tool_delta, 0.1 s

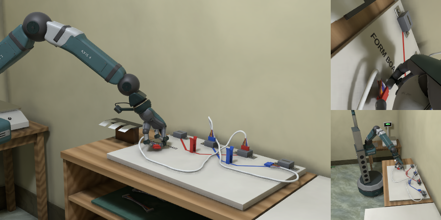R -21 472 1393, 9 87 -49, 78 24 57, 13, tips 18 27 108, 18 65 109, 6 45 63. Base. Camera 505, 0 24 97, 100 -2 0

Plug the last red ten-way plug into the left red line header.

R501498500507509498487t502525486i504475484m500500500 B500500500
